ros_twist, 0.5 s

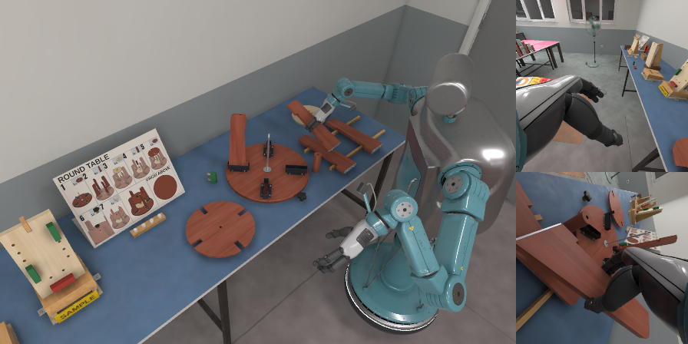R 458 -409 136, 27 -31 -91, 65 75 -6, 60, tips 15 9 125, 20 84 126, 4 84 125. L 498 450 377, 63 -23 -74, -34 -94 0, 83, tips 15 2 125, 22 -96 125, 4 -96 126. Base. Camera 649 1036 1216, 4 -72 -70, -100 -6 2

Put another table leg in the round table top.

right_twist: {linear: {x: 0.197, y: 0.072, z: 0.087}, angular: {x: -0.43, y: -0.85, z: 0.24}}
right_gripper: {position: 0.045}
right_thumb: {thumb_x: 0.000, thumb_y: 0.000, thumb_z: 0.000}
right_index: {index_x: 0.000, index_y: 0.000, index_z: 0.000}
right_middle: {middle_x: 0.000, middle_y: 0.000, middle_z: 0.000}
left_twist: {linear: {x: 0.000, y: 0.000, z: 0.000}, angular: {x: 0.00, y: 0.00, z: 0.00}}
left_gripper: {position: 0.083}
left_thumb: {thumb_x: 0.000, thumb_y: 0.000, thumb_z: 0.000}
left_index: {index_x: 0.000, index_y: 0.000, index_z: 0.000}
left_middle: {middle_x: 0.000, middle_y: 0.000, middle_z: 0.000}
cmd_vel: {linear: {x: 0.000, y: 0.000}, angular: {z: 0.000}}
